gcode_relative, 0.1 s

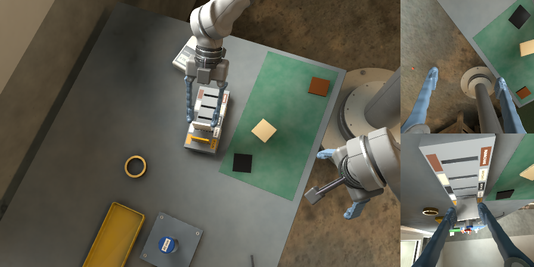R 737 -17 79, 38 59 -72, -86 51 -4, 48. L 504 260 155, 0 0 -100, 0 -100 0, 124. Camera 724 305 962, 4 -31 -95, -94 31 -14

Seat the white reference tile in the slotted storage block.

T1 G91 G1 X0.0 Y0.0 Z0.0 A0.0 B0.0 C0.0 S41.7
